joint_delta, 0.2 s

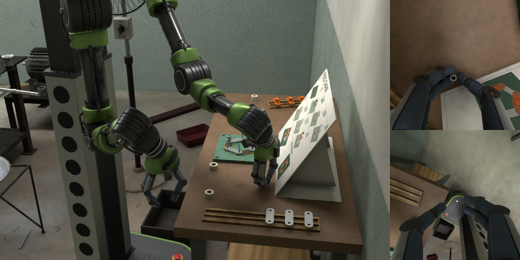R joints 43 -6 129 43 -110 116, 360 -386 97, 0 0 -100, -77 -64 0, 33, tips 0 -26 145, 12 24 146, -12 24 146. L joints -40 37 54 -39 -102 -77, 569 -104 19, 0 0 -100, 38 93 0, 2, tips 0 11 145, 12 -9 146, -12 -8 146. Torso joints 656. Base. Camera 825 -1350 820, -32 84 -44, 94 35 -3

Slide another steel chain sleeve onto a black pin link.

R500500500500500500499t500501500i500500500m500500500 L501498509499495495498t500495498i500504499m500503499
